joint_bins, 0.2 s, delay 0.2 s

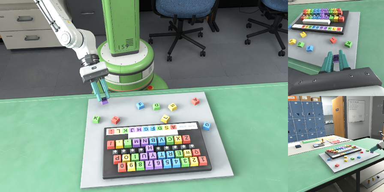R joints 110 91 -127 128 -156 15 49, 629 -205 55, 75 16 -64, 21 -98 0, 21. Torso joints 383. Base. Camera 1290 -223 722, -67 18 -72, 26 97 0

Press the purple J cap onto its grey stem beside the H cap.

101 107 151 135 120 203 173 41 128 128 128 128
